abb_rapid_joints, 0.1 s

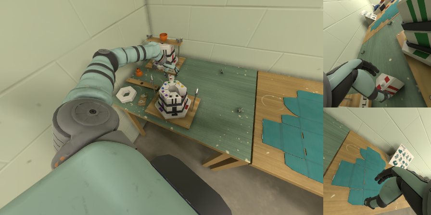R joints 110 80 -108 127 80 -79 124, 486 -259 191, 0 0 -100, 94 -35 0, 50, tips 13 8 105, 18 71 105, 4 71 106. L joints 61 72 -68 61 145 -58 -48, 575 433 69, 0 0 -100, -69 72 0, 54, tips 12 -6 105, 17 -73 106, 3 -72 105. Torso joints 230. Base. Head 42 50. Camera 122 52 562, 37 43 -82, 66 -74 -10
T_ROB_R: MoveAbsJ [109.8,79.6,-107.8,127.0,79.7,-79.3,123.6], vmax, fine, tool0;
T_ROB_R: g_MoveTo 50.4;
T_ROB_R: Set_thumb [12.7,7.8,104.5];
T_ROB_R: Set_index [18.0,70.7,105.4];
T_ROB_R: Set_middle [3.6,70.9,105.6];
T_ROB_L: MoveAbsJ [61.4,72.5,-68.3,60.6,144.9,-57.7,-48.2], vmax, fine, tool0;
T_ROB_L: g_MoveTo 54.0;
T_ROB_L: Set_thumb [12.4,-6.1,104.5];
T_ROB_L: Set_index [17.3,-72.9,105.7];
T_ROB_L: Set_middle [3.4,-72.3,105.1];
Set_torso [229.9];
Set_base [0.0,0.0,0.0];
Set_head [42.1,49.8];

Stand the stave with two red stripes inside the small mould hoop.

T_ROB_R: g_MoveTo 51.1;
T_ROB_R: Set_thumb [12.9,7.6,104.5];
T_ROB_R: Set_index [18.0,70.9,105.4];
T_ROB_R: Set_middle [3.6,71.1,105.6];
T_ROB_L: MoveAbsJ [60.2,71.0,-67.8,59.0,144.7,-57.0,-49.7], vmax, fine, tool0;
T_ROB_L: g_MoveTo 45.7;
T_ROB_L: Set_thumb [12.4,-10.5,104.5];
T_ROB_L: Set_index [17.3,-70.0,105.7];
T_ROB_L: Set_middle [3.4,-67.9,105.1];
Set_base [-0.1,0.0,0.0];
